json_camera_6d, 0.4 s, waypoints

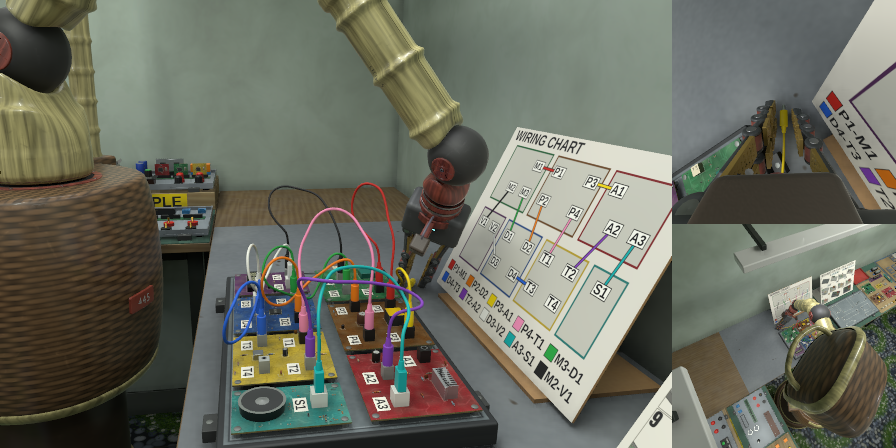R 139 88 964, -10 65 75, 90 38 -20, 21. Base. Camera 1160, 1 -97 -26
{"arm": {"position": [0.139, 0.088, 0.964], "rotation": [0.415, -0.657, 0.629, 0.904, 0.376, -0.204], "gripper": 0.021}, "base": [0.000, 0.000, 0.000]}

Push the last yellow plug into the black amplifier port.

{"arm": {"position": [0.138, 0.091, 0.965], "rotation": [0.416, -0.661, 0.624, 0.904, 0.378, -0.201], "gripper": 0.007}, "base": [0.000, 0.000, 0.000]}
